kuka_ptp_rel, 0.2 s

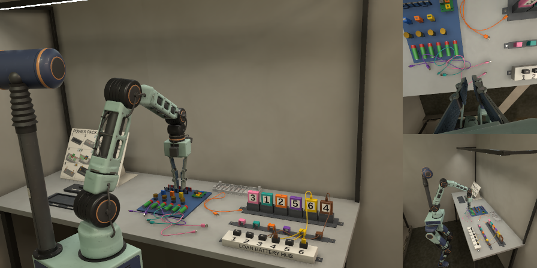R joints 3 20 16 101 -7 63 -7, 481 77 1037, -4 -2 -100, 38 -93 0, 16. Torso joints 360. Base. Camera -613 -987 1644, 74 63 -26, 64 -77 -6

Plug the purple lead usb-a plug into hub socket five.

PTP_REL {A1 -6.93, A2 7.69, A3 1.03, A4 -8.93, A5 -2.24, A6 8.17, A7 6.54}
